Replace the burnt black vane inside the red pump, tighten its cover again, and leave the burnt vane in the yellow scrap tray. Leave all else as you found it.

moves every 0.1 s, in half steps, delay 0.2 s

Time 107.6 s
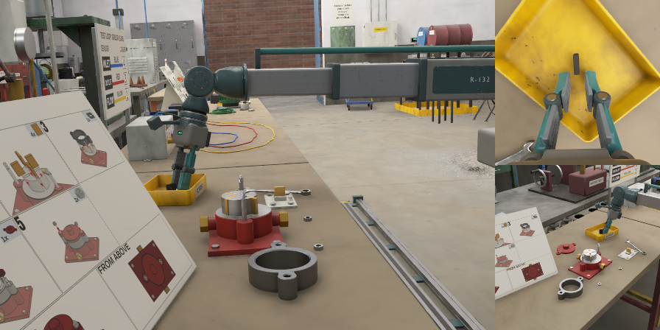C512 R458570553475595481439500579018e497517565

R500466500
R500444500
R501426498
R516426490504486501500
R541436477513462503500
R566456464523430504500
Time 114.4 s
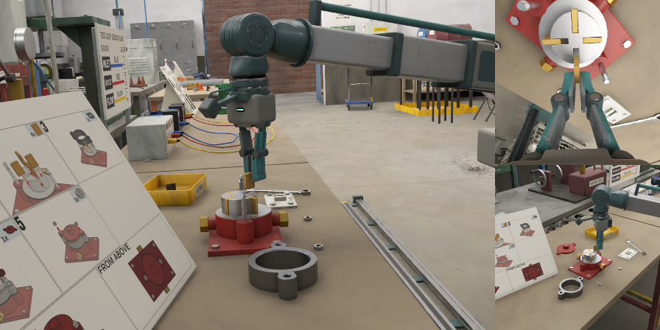C512 R498551483501600500427500569005e520498494

R501508498499500502500
R501512498
R500514500
R500514500
R500516500
R500514500
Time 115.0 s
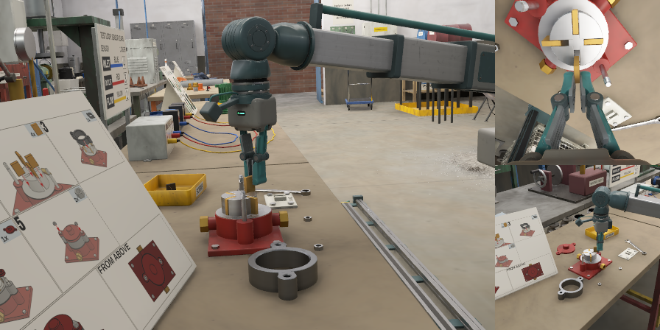C512 R499553483500600500427500569005e521499495

R500514500
R500514500
R500516500
R500516500
R500516500
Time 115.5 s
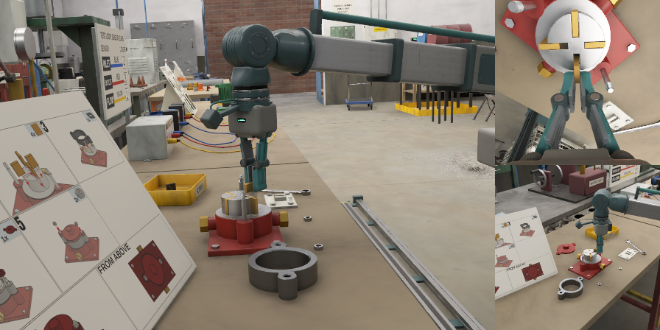C512 R499556483500600500427500569005e521502495

R500514500
R500514500
hold
hold
hold
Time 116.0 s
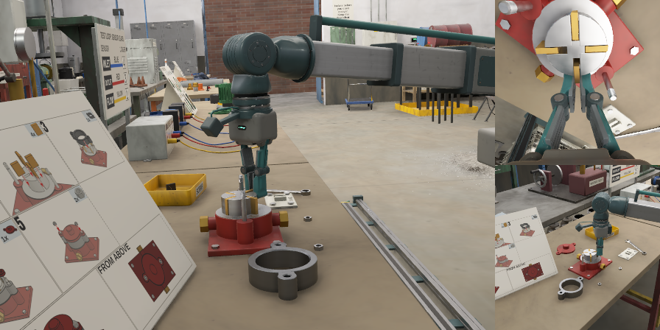C512 R499559483500600500427500569005e521505495

hold
R500500500500502500510
hold
hold
hold
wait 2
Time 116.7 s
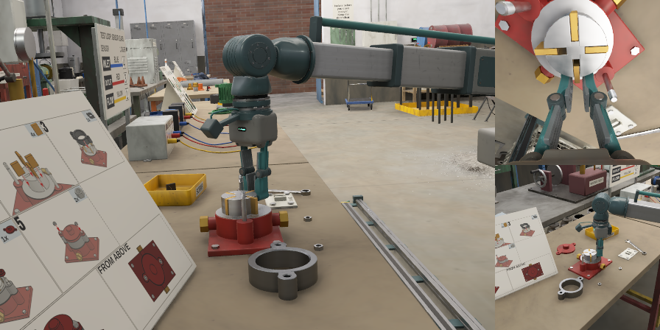C512 R499559483500600500428500569016e521505495

R500488500
R500468500
R500444500
R501428498
R503432479499498502540
R505446443495494503540
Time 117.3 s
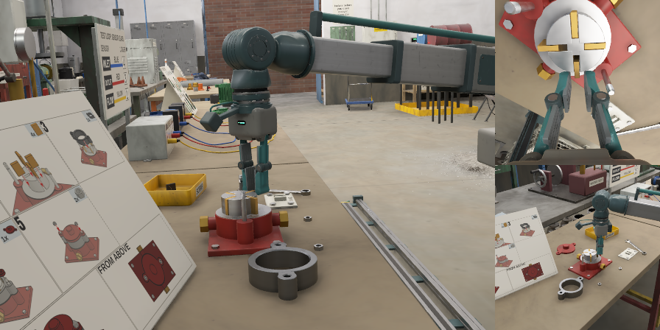C512 R499554483500600500428500569016e521499495

R511472403488488508540
R514500369481484513540
R517520350476480516540
R519532339473476519540
R519536336472476520532
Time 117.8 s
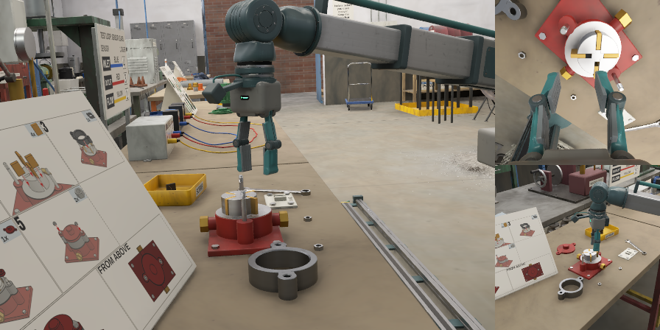C512 R500546468495600493424501565057e525495483

R519538336472476523500
R516548352476480519500
R513564376481486515500
R510578413488490511500
R505580449
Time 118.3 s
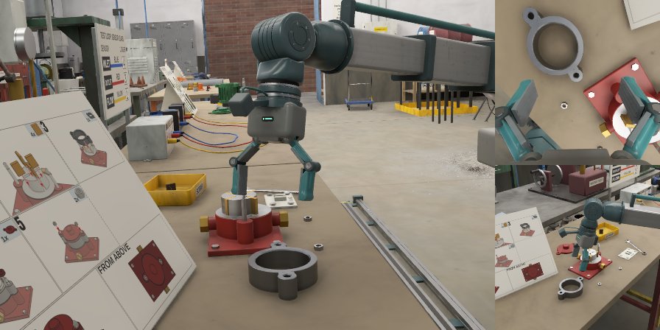C512 R504554436485595474414501552096e532504464

R503566476
R501540493
hold
hold
hold
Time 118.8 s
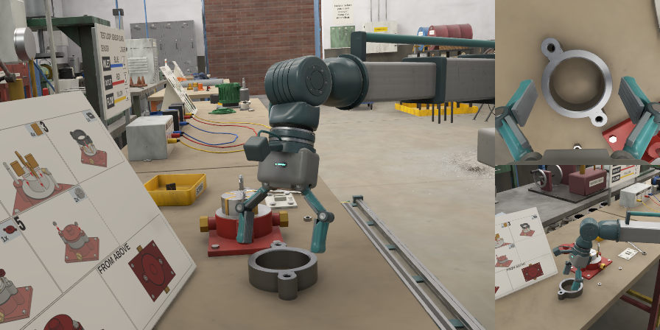C512 R504567427482594470413499549096e534515460

hold
R500502500
R502506501500500497500
R502510501
R502512501
R500514500
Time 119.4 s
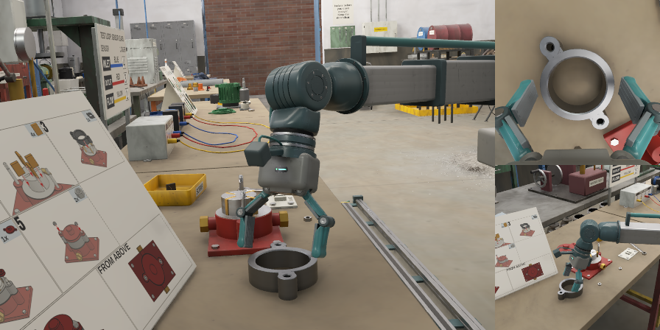C512 R505568427483594470413500549096e534516460

R500514500
R500514500
R500514500
R500516500
R500516500
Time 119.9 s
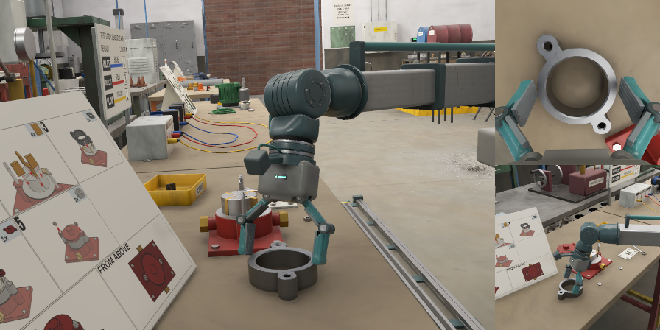C512 R505571427484594470413501549096e533518461

R500516500
R500514500
R500514500
R500514500
R500512500
